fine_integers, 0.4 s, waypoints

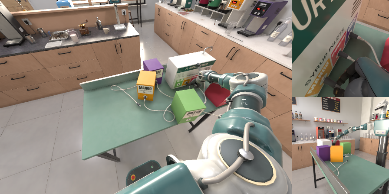R 531 -639 57, 42 37 -83, 4 -92 -39, 0, tips 15 38 124, 16 56 126, 7 44 64, -10 41 58, -21 40 52. Base. Camera 118 -37 690, 56 -24 -79, -40 -92 0
53070,-63925,5672,-26699,621,-5976,0,1509,3835,12365,1600,5561,12589,673,4356,6404,-958,4077,5757,-2130,4009,5231,0,0,0

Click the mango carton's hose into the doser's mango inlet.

54349,-63527,5982,-26633,548,-6132,0,2023,7349,10456,2398,1672,10193,671,4452,6298,-1015,4323,5568,-2144,4137,5097,6,-1,2
